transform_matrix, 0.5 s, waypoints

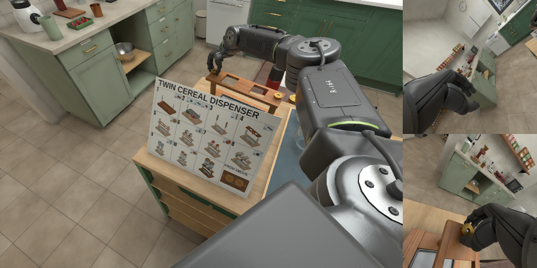R 672 -462 181, 0 0 -100, 100 4 0, 21, tips 14 22 104, 21 56 105, 5 55 105, -8 36 47, -18 35 43. L 573 328 455, 36 -11 -93, -79 50 -36, 16, tips 13 -25 105, 20 -53 105, 5 -54 106, -8 -34 55, -18 -33 50. Base. Head -33 52. Camera 119 -42 636, 52 -33 -79, -54 -84 0
right matrix: -0.035 0.999 -0.002 0.672 0.999 0.035 0.000 -0.462 0.000 -0.002 -1.000 0.181; gripper: 0.021; thumb: 0.014 0.022 0.104; index: 0.021 0.056 0.105; middle: 0.005 0.055 0.105; ring: -0.008 0.036 0.047; little: -0.018 0.035 0.043
left matrix: -0.500 -0.789 0.357 0.573 -0.861 0.496 -0.109 0.328 -0.091 -0.362 -0.928 0.455; gripper: 0.016; thumb: 0.013 -0.025 0.105; index: 0.020 -0.053 0.105; middle: 0.005 -0.054 0.106; ring: -0.008 -0.034 0.055; little: -0.018 -0.033 0.050
base: 0.000 0.000 0.000
head: -0.567 0.908

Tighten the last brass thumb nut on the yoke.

right matrix: 0.342 0.940 0.001 0.672 0.940 -0.342 -0.001 -0.461 0.000 0.002 -1.000 0.182; gripper: 0.006; thumb: 0.020 0.063 0.081; index: 0.017 0.030 0.094; middle: 0.005 0.037 0.095; ring: -0.008 0.035 0.047
left matrix: -0.500 -0.789 0.357 0.572 -0.862 0.495 -0.110 0.329 -0.090 -0.363 -0.928 0.455; gripper: 0.017; thumb: 0.013 -0.024 0.105; middle: 0.005 -0.053 0.106
